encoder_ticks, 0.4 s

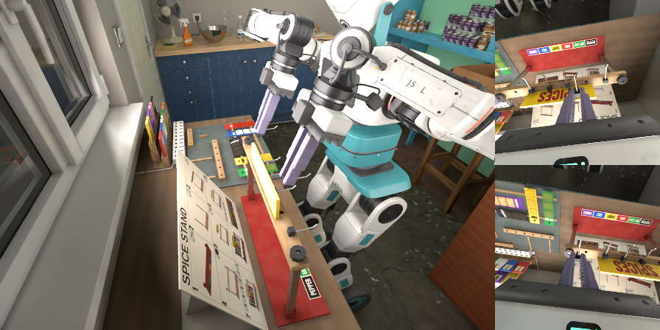R joints 116 0 -84 92 96 -97 95, 411 71 303, 34 -3 -94, 5 100 -1, 13. L joints 126 70 -94 119 100 -96 47, 423 309 314, 35 -2 -93, 5 100 -1, 13. Torso joints 352. Base. Camera 605 701 664, -19 -78 -60, -97 26 -3
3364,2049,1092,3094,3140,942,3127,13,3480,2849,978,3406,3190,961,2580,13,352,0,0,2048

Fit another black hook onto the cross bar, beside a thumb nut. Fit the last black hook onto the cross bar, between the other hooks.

3330,1999,1063,3032,3098,976,3109,0,3423,2896,954,3392,3125,1010,2515,0,352,0,0,2048
